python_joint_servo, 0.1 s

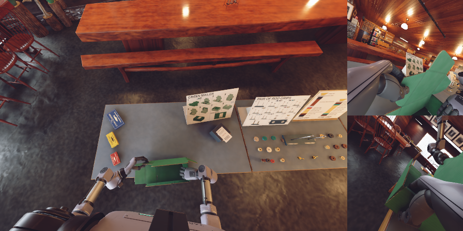R joints -23 -5 82 40 -72 -122, 138 -108 831, 5 12 -99, -21 97 10, 31, tips 15 28 123, 23 71 125, 5 79 125, -14 87 121, -36 87 110. L joints -35 24 80 137 -56 -74, 171 189 970, 12 -90 -42, -97 -1 -25, 0, tips 16 -49 122, 22 -63 124, 5 -60 125, -12 -58 121, -31 -60 109. Torso joints 742. Base. Head 8 68. Camera 216 8 1829, 36 5 -93, 14 -99 0
right.servo_j([-0.394, -0.091, 1.432, 0.697, -1.264, -2.132])
right.gripper.move(0.031)
right.move_thumb(0.015, 0.028, 0.123)
right.move_index(0.023, 0.071, 0.125)
right.move_middle(0.005, 0.079, 0.125)
right.move_ring(-0.014, 0.087, 0.121)
right.move_little(-0.036, 0.087, 0.110)
left.servo_j([-0.603, 0.415, 1.397, 2.397, -0.974, -1.286])
left.gripper.move(0.000)
left.move_thumb(0.016, -0.049, 0.122)
left.move_index(0.022, -0.063, 0.124)
left.move_middle(0.005, -0.060, 0.125)
left.move_ring(-0.012, -0.058, 0.121)
left.move_little(-0.031, -0.060, 0.109)
torso.move(0.742)
base.move(0.000, 0.000, 0.000)
head.move(0.140, 1.194)

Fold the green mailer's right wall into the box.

right.servo_j([-0.395, -0.091, 1.433, 0.697, -1.265, -2.132])
right.gripper.move(0.014)
right.move_thumb(0.016, 0.037, 0.121)
right.move_index(0.022, 0.063, 0.124)
right.move_middle(0.005, 0.076, 0.125)
right.move_ring(-0.014, 0.084, 0.121)
left.servo_j([-0.603, 0.415, 1.397, 2.394, -0.974, -1.283])
left.move_thumb(0.021, -0.077, 0.104)
left.move_index(0.021, -0.047, 0.118)
left.move_middle(0.005, -0.049, 0.120)
left.move_ring(-0.012, -0.054, 0.120)
left.move_little(-0.030, -0.061, 0.109)
head.move(0.137, 1.194)
